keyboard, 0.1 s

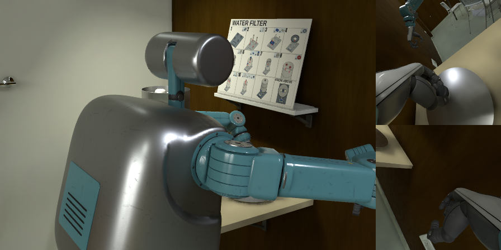R 509 546 1205, 0 100 0, 59 0 81, 20, tips 16 23 106, 17 72 108, 6 43 74. L 233 562 1522, 0 100 0, -66 0 75, 26, tips 16 -26 124, 23 -67 125, 7 -67 124. Base. Camera 618, 0 23 97, 100 -1 0

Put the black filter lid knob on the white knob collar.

L> s1 e1 x15
